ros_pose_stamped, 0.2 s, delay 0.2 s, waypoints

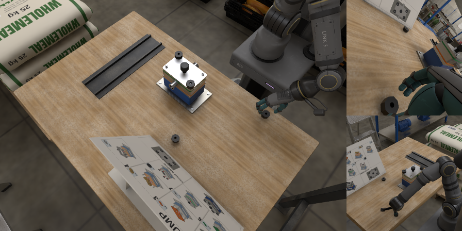R 338 177 892, 0 0 -100, 63 -77 0, 40, tips 13 13 104, 20 65 105, 6 65 105. Base. Camera 825 200 1603, -30 -32 -90, -70 72 -2
pose: {position: {x: 0.3379, y: 0.1775, z: 0.8920}, orientation: {x: 0.942, y: 0.336, z: -0.001, w: 0.000}}
gripper: {position: 0.0399}
thumb: {thumb_x: 0.0126, thumb_y: 0.0128, thumb_z: 0.1045}
index: {index_x: 0.0199, index_y: 0.0654, index_z: 0.1051}
middle: {middle_x: 0.0057, middle_y: 0.0653, middle_z: 0.1050}
base: {forward: 0.0000, left: 0.0000, turn_left: 0.000}

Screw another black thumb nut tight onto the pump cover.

pose: {position: {x: 0.3379, y: 0.1769, z: 0.8667}, orientation: {x: 0.942, y: 0.335, z: -0.001, w: 0.000}}
gripper: {position: 0.0402}
thumb: {thumb_x: 0.0128, thumb_y: 0.0131, thumb_z: 0.1045}
index: {index_x: 0.0198, index_y: 0.0651, index_z: 0.1054}
